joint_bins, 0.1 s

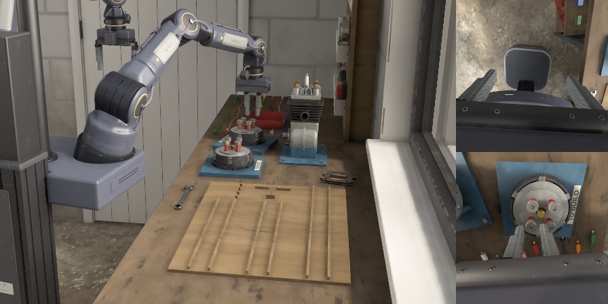R joints -2 64 -52 46 28 74 148, 628 -390 119, 0 0 -100, -5 100 0, 25. L joints -47 28 -6 93 -13 74 46, 377 -20 291, 0 0 -100, 0 -100 0, 110. Torso joints 531. Base. Camera -1390 -1011 668, 90 31 -31, 33 -94 0

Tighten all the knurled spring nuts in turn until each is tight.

127 124 134 133 121 125 92 57 128 128 128 128 128 128 128 255 128 128 128 128
